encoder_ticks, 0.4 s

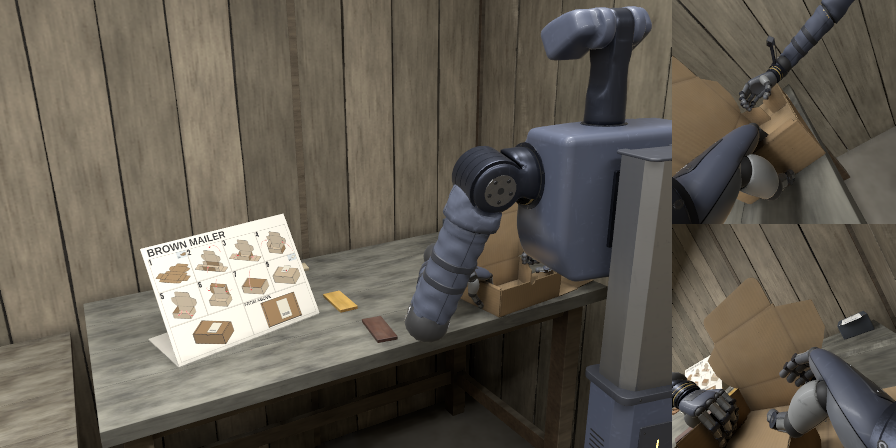R joints 8 17 3 69 113 -68 -37, 513 -172 889, -4 97 -23, 93 12 35, 48, tips 15 15 124, 21 78 125, 4 79 125, -13 79 122, -25 80 109. L joints 10 17 -28 97 -121 64 128, 441 21 823, 6 -24 -97, -25 94 -24, 5, tips 15 -37 123, 20 -57 124, 4 -58 123, -12 -59 120, -27 -62 109. Torso joints 769. Base. Camera -893 744 1522, 93 -22 -30, -24 -97 -4
2141,2243,2085,2837,3330,1277,1632,48,15,15,124,21,78,125,4,79,125,-13,79,122,-25,80,109,2167,2240,1733,3154,668,2776,3500,5,15,-37,123,20,-57,124,4,-58,123,-12,-59,120,-27,-62,109,769,0,0,2048

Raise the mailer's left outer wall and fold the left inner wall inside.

2147,2240,2081,2808,3328,1272,1627,52,11,11,124,21,78,125,4,80,125,-17,78,121,-24,80,109,2143,2238,1762,3120,756,2724,3407,0,19,-64,111,20,-45,119,4,-57,123,-12,-59,120,-27,-61,109,768,0,0,2048
